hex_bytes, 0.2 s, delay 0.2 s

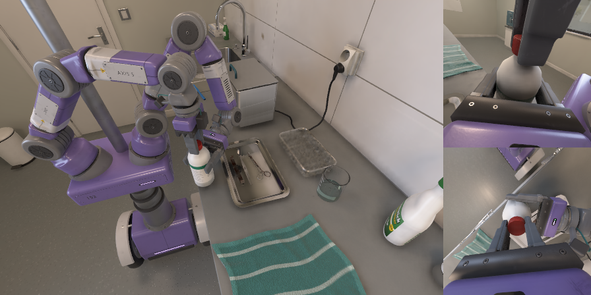R -110 412 436, 1 100 0, 27 -1 96, 34. L -119 483 423, -50 17 -85, -86 0 51, 71. Camera 598, -6 70 71, 100 8 0

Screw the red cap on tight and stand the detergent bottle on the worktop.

7FD8018057FE7FBCD5FFF800800800800800800543
